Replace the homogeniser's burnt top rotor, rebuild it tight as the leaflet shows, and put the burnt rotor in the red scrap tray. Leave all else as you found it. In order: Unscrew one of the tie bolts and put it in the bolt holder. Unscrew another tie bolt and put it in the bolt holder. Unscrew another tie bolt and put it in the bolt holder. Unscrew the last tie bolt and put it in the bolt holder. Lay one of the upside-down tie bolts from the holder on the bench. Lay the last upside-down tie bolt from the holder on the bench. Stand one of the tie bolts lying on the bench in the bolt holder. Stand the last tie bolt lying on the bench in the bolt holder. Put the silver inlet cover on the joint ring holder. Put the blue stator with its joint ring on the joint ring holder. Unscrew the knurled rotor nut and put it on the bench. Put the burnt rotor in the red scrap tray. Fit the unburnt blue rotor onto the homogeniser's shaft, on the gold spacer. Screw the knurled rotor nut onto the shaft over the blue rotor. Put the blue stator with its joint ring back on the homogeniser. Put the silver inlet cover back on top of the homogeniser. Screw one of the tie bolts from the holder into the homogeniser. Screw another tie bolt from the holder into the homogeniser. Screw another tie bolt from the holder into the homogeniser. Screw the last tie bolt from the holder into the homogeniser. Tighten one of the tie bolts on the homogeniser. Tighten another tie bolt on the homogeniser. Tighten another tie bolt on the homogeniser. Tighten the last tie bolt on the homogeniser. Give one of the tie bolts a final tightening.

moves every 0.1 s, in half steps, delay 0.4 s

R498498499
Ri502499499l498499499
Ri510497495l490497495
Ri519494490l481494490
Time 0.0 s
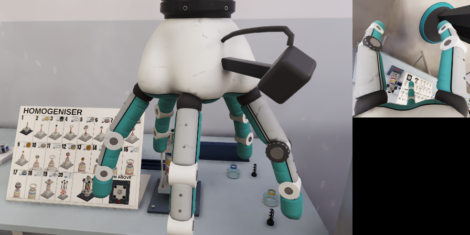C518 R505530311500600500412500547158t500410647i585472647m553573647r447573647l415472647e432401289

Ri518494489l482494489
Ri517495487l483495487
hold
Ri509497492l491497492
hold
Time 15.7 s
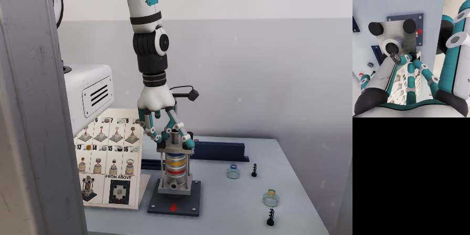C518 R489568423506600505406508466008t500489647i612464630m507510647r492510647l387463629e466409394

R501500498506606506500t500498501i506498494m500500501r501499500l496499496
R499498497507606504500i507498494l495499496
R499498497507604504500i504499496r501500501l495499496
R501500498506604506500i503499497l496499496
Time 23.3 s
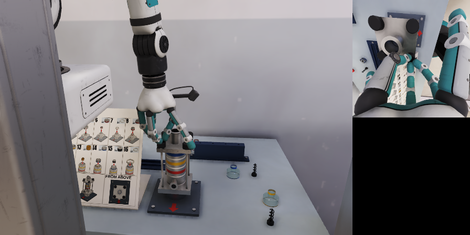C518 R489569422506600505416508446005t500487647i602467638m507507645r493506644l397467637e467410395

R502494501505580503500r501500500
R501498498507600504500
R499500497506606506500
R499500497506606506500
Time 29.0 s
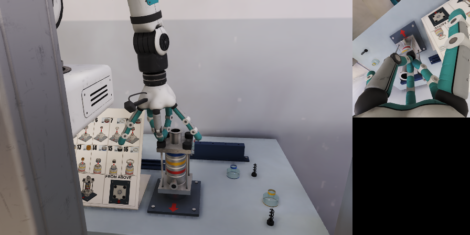C518 R489567423506600504519494598002t500492645i602467638m506507646r493506645l398467638e466409393

R499524497502516501500
R499518497498460499500
R499518497495416497500
R499518497494396494500
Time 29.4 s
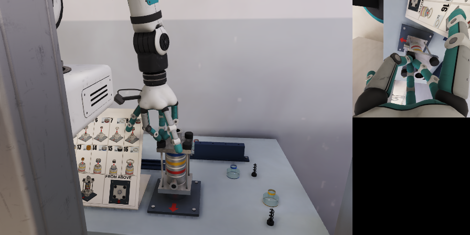C518 R489568423506600505579492561002t500492645i602467638m506507646r493506645l398467638e467410394

R501518498492394494500
R502518496491394495500
R502518496491392495500
R504518497491392495500
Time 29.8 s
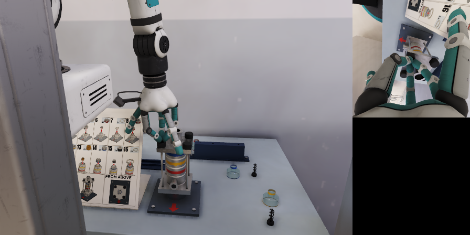C518 R489569423506600505561492579001t500493644i602467638m505507645r492506645l398467638e467410395

R504518497492392494500
R504518497492392494500
R505518498494392494500
R504518500493392496500
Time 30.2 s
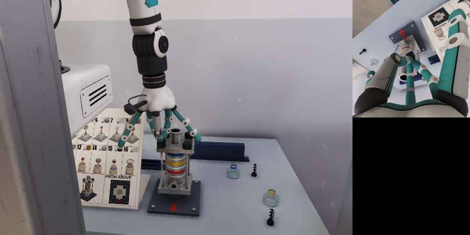C518 R489569423506600505488495599001t500493644i602467638m504507644r492505645l398467638e467410395

R506518501492392494500
R506518501494392494500
R505518503494392494500
R505518503494388494500
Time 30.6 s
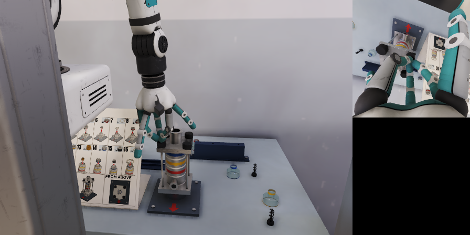C518 R488569423506600505417502555001t500492644i602467638m505507644r492505644l398467638e467410394

R505516503494396494500
R506516501495436497500
R506516501498474499500
hold
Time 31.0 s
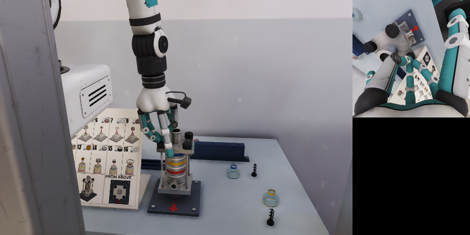C518 R488569422506600505401507491000t500493644i602467638m505506644r492504644l398467638e467410395

hold
R505502503
R505490503500506500500
R504490500504542502500
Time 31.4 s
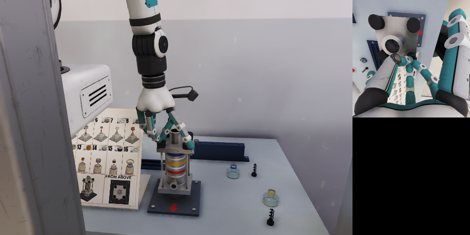C518 R488569423506600505417508445000t500493644i602467638m504505643r492504643l398467638e467410395

R500494496505580503500
R499498497506600506500
R500498500506604506500
R501498498506606506500
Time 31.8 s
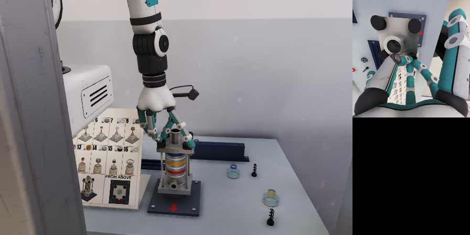C518 R489568423506600505414508450002t500492645i602467638m506507645r492506645l398467638e466409393

R501500498507606504500
R501500498507606504500
R499500497506604506500
R499500497506604506500
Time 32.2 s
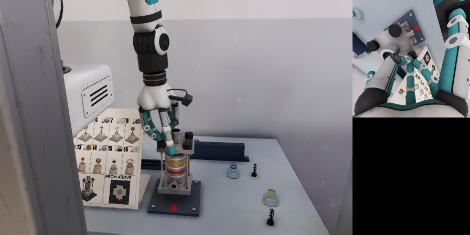C518 R489567423506600505402505520002t500492645i602467638m506507646r493506645l398467638e466409393

R501500498506606506500
R500498500506606506500
R501498498506604506500
R501500498507604504500
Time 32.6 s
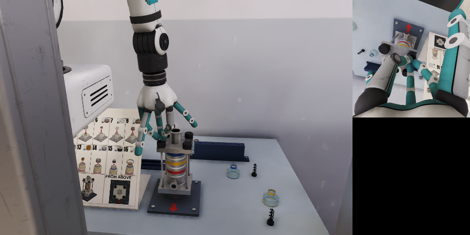C518 R489567423506600505445500583002t500492645i602467638m506507646r493506645l398467638e466409393

R499500497507606504500
R499500497507604504500
R501502498506598506500
R500514500504562505500
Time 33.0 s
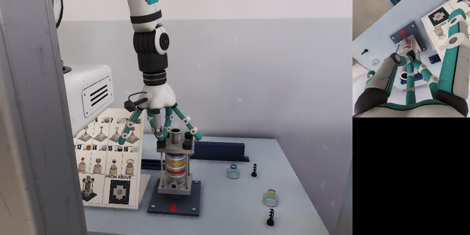C518 R489567423506600504509495599002t500492645i602467638m506507646r493506645l398467638e466409393

R500524500502516501500
R499518497499460497500
R499518497495416497500
R500518496493396496500
